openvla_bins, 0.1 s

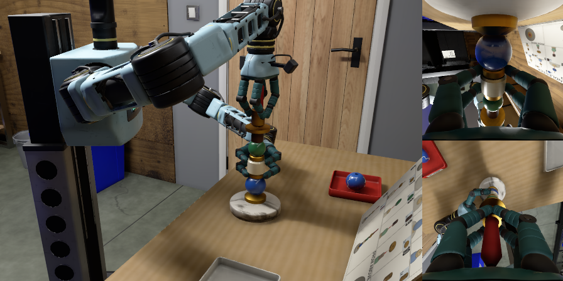R 108 -66 863, 1 94 35, -69 25 -68, 0, tips 19 -7 129, 19 7 129, -19 9 130, -19 -9 130. L 109 66 916, -22 34 -92, 98 7 -21, 29, tips 19 25 130, 19 -21 130, -19 -26 130, -19 27 130. Base. Camera 495, -1 -94 -35

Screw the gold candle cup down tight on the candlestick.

128 128 128 128 128 128 0 128 127 129 128 130 129 128 131 129 128 126 129 128 128 128 128 128 128 33 128 128 128 128 128 128 128 128 128 128 128 128 128 128 128
